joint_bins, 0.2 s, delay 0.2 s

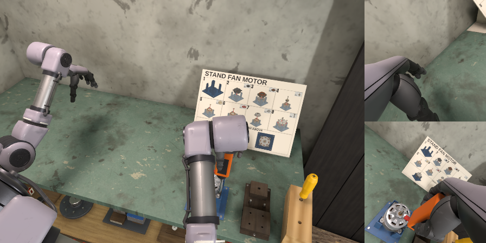R joints 10 55 120 53 -81 16, 493 -424 251, 0 -1 -100, 99 17 -1, 36, tips 15 21 124, 23 72 125, 5 72 125, -13 72 122, -32 67 110. L joints 34 -17 99 -17 -96 -3, 598 176 236, 0 0 -100, -100 0 0, 96, tips 15 12 123, 26 -105 124, 5 -106 125, -16 -106 122, -40 -102 103. Torso joints 738. Base. Camera -10 -533 810, 69 32 -64, 44 -90 2

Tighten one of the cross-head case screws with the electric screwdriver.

128 128 128 128 129 128 56 128 128 128 128 128 128 128 128 128 128 128 128 128 128 128 128 128 128 128 128 128 255 128 128 128 128 128 128 128 128 128 128 128 128 128 128 128 128 128 128 128
